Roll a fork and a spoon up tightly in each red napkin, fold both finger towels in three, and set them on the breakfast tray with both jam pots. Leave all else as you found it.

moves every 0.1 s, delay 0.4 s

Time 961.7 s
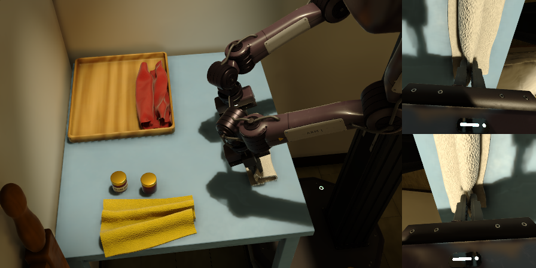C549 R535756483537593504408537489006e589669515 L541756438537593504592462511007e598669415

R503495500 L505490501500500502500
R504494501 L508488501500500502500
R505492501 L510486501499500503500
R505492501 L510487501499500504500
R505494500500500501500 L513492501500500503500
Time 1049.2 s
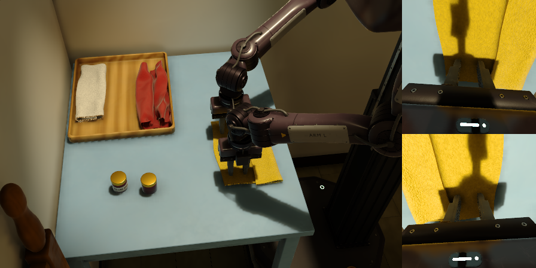C549 R522759479500600500401500488030e585668531 L527759439500600499599500512030e598668400

R519502503 L519502502
R519502503 L519502501
R519502503 L519502501
R519502503 L519502502
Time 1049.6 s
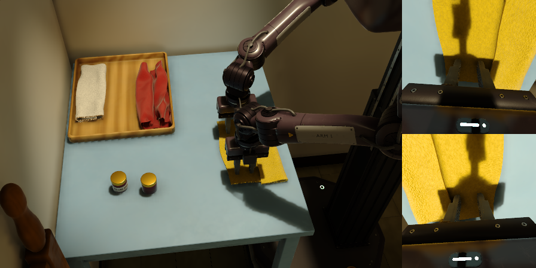C549 R527759479500600499401500488030e589668534 L532759440500600500599500512030e602668398

R519502503 L519502502
R518502503 L518502501
R515502502 L516502501
R512502502 L512502500
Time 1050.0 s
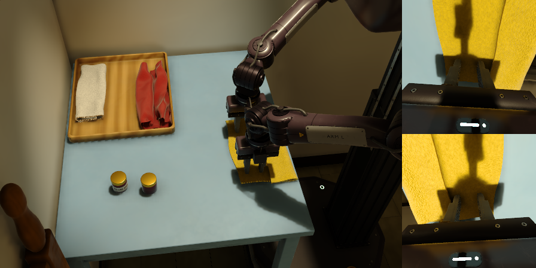C549 R533759480500600499401500488030e593667537 L538759441500600500599500512030e607668395

L507502500
hold
hold
hold
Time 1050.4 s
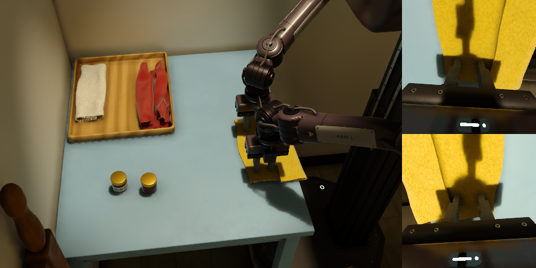C549 R540759481500600500401500488030e596666541 L545759442500600500599500512030e610667393

hold
R503501501 L504501500
R504495501500500501500 L504495500500500501500
R504489501500500502504 L504489500500500502504
R505483501500500505500 L505484500500500505500
R508481501499500509509 L508482500499499508509
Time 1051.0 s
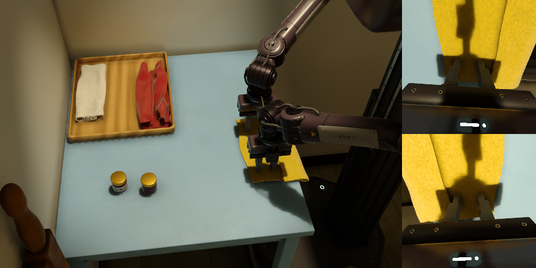C549 R542759481500600500401500488030e596666541 L546759442500600500599500512030e611667392

R515483502498500513500 L513483500499497512500
R520485503498500516506 L517485501499495515514
R520489505498500517500 L520489500499494515500
R519493506498500516507 L521493498500494515508
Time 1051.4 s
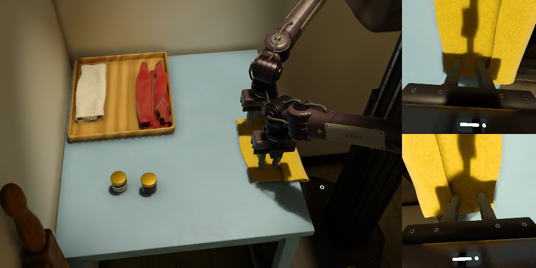C549 R543755481496600499401496488034e598665545 L548755442496600500599504512030e613665389

R519495506498500515500 L521495496500495515500
R519495506498500516505 L521495494500495515505
R519495506498501516500 L521495495500496515500
R518496505499501516500 L522496496500496515500
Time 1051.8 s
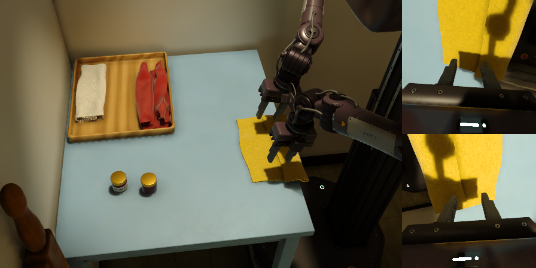C549 R550748482474596497404474489045e588657562 L554749442476597497595524518044e608659373

R519498504499500516500 L521499498499497515500
R519501503499500515500e527509485 L520503501498499514500e518512522
R519510503499500513500e536508484 L518510503498499513500e528510523
R518519502499501511500e536506481 L517517502499499511500e530507524
